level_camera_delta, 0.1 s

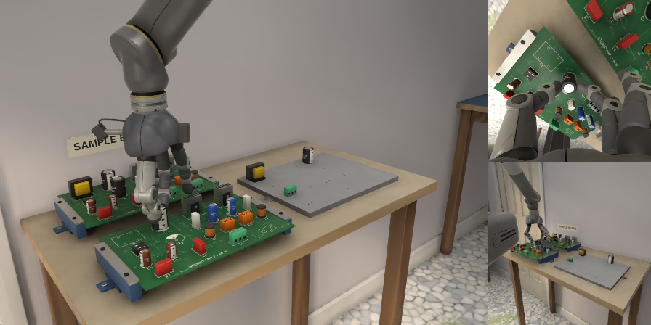R -161 334 706, 0 100 0, 12 0 99, 25, tips 0 -26 175, 30 95 176, 0 22 178, -30 94 176. Base. Camera 404, -1 34 94, 100 2 0

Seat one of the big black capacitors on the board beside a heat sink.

R500502500500500500485t500508497i500500500m500487496r500500500 B500500500
